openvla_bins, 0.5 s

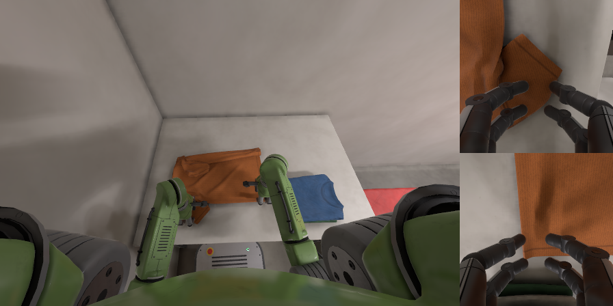R 140 184 748, 0 53 85, -4 -84 53, 24, tips 18 -21 145, 18 20 144, -18 19 145, -18 -19 145. L -172 251 705, 0 53 85, 1 85 -53, 25, tips 19 23 145, 18 -18 145, -18 -20 145, -18 19 145. Base. Head -3 58. Camera 775, 0 -53 -85

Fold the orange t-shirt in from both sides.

129 142 139 128 128 128 61 128 125 130 128 131 129 128 132 130 128 125 129 127 143 138 128 129 129 71 128 127 128 128 127 128 128 128 128 128 128 128 128 128 128 128 128
